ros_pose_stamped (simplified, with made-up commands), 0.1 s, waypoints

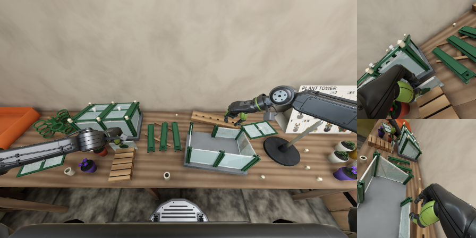R 469 -257 204, 0 1 -100, 53 85 1, 15, tips 15 25 124, 15 67 126, 6 44 74, -10 40 66, -21 39 59. L 420 300 98, 0 0 -100, -99 -11 0, 0, tips 15 -40 124, 23 -53 126, 6 -53 125, -10 -40 61, -21 -39 55. Base. Head 0 49. Camera 101 0 650, 66 0 -75, 0 -100 0
right_pose: {position: {x: 0.4691, y: -0.2568, z: 0.2039}, orientation: {x: -0.278, y: -0.961, z: -0.005, w: 0.003}}
right_gripper: {position: 0.0149}
right_thumb: {thumb_x: 0.0147, thumb_y: 0.0254, thumb_z: 0.1243}
right_index: {index_x: 0.0153, index_y: 0.0671, index_z: 0.1255}
right_middle: {middle_x: 0.0063, middle_y: 0.0436, middle_z: 0.0742}
right_ring: {ring_x: -0.0097, ring_y: 0.0405, ring_z: 0.0658}
right_little: {little_x: -0.0209, little_y: 0.0394, little_z: 0.0595}
left_pose: {position: {x: 0.4198, y: 0.2998, z: 0.0978}, orientation: {x: 0.746, y: -0.665, z: 0.001, w: 0.000}}
left_gripper: {position: 0.0000}
left_thumb: {thumb_x: 0.0147, thumb_y: -0.0402, thumb_z: 0.1238}
left_index: {index_x: 0.0234, index_y: -0.0527, index_z: 0.1257}
left_middle: {middle_x: 0.0060, middle_y: -0.0532, middle_z: 0.1246}
left_ring: {ring_x: -0.0096, ring_y: -0.0400, ring_z: 0.0607}
left_little: {little_x: -0.0206, little_y: -0.0394, little_z: 0.0546}
base: {forward: 0.0000, left: 0.0000, turn_left: 0.000}
head: {pan: -0.001, tilt: 0.851}

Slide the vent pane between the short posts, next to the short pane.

right_pose: {position: {x: 0.4692, y: -0.2577, z: 0.2029}, orientation: {x: -0.282, y: -0.959, z: -0.004, w: 0.001}}
right_gripper: {position: 0.0148}
right_thumb: {thumb_x: 0.0146, thumb_y: 0.0261, thumb_z: 0.1250}
right_index: {index_x: 0.0150, index_y: 0.0675, index_z: 0.1256}
right_middle: {middle_x: 0.0062, middle_y: 0.0434, middle_z: 0.0737}
right_ring: {ring_x: -0.0097, ring_y: 0.0405, ring_z: 0.0651}
right_little: {little_x: -0.0214, little_y: 0.0397, little_z: 0.0597}
left_pose: {position: {x: 0.4197, y: 0.2999, z: 0.0983}, orientation: {x: 0.741, y: -0.671, z: 0.001, w: -0.001}}
left_thumb: {thumb_x: 0.0171, thumb_y: -0.0587, thumb_z: 0.1165}
left_index: {index_x: 0.0214, index_y: -0.0419, index_z: 0.1208}
left_middle: {middle_x: 0.0054, middle_y: -0.0464, middle_z: 0.1216}
left_ring: {ring_x: -0.0095, ring_y: -0.0409, ring_z: 0.0572}
left_little: {little_x: -0.0206, little_y: -0.0393, little_z: 0.0522}
base: {forward: -0.0003, left: -0.0005, turn_left: 0.000}
head: {pan: 0.003, tilt: 0.852}
